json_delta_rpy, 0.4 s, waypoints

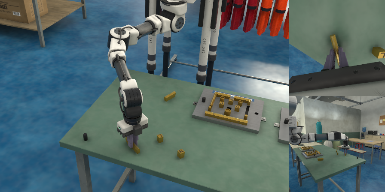R 871 68 24, 0 0 -100, -84 54 0, 12. Base. Camera 1741 478 927, -76 -31 -57, -39 92 1

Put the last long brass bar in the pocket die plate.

{"arm": {"position": {"x": -9.9, "y": 9.4, "z": 44.7}, "rotation": {"roll": 0.0, "pitch": 0.1, "yaw": -1.5}, "grip": 0.00}, "base": {"forward": -0.2, "left": 0.2, "turn_left": 0.0}}
